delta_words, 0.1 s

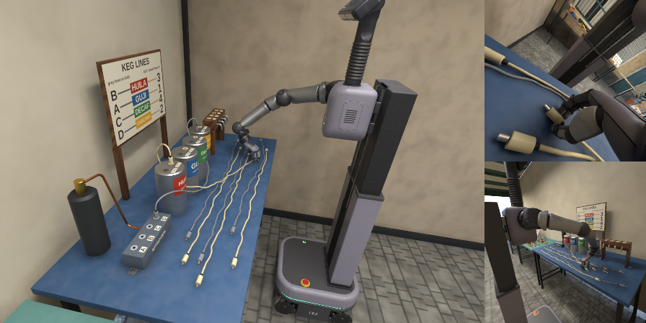R 107 714 1334, 8 100 5, 82 -3 -57, 19, tips 13 24 104, 20 55 105, 5 55 105, -9 34 55. Base. Camera 726, 3 48 88, 100 -5 0

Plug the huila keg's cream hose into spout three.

R right 1 up 1 near 1 tipaway 0 close 6t500503500i500496500m501496500r500500500 B500500500
